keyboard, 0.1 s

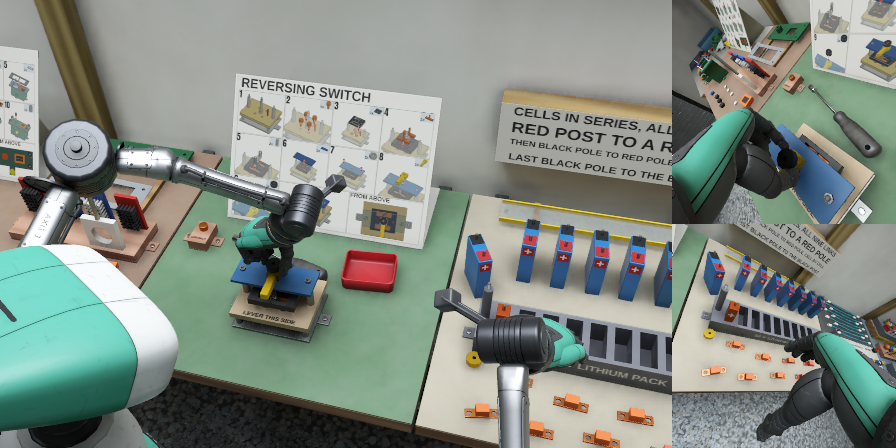R 218 858 585, 0 100 0, 68 0 73, 96, tips 15 -12 123, 21 106 124, 4 106 125, -13 107 122, -28 104 102. L -159 948 895, 0 100 0, 78 0 -62, 17, tips 15 -24 124, 15 -67 125, 7 -45 63, -10 -43 56, -22 -42 51. Base. Camera 1926, -4 69 72, 100 5 0

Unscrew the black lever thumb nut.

L> e11 z3 index 0 -1 0 middle 0 1 1
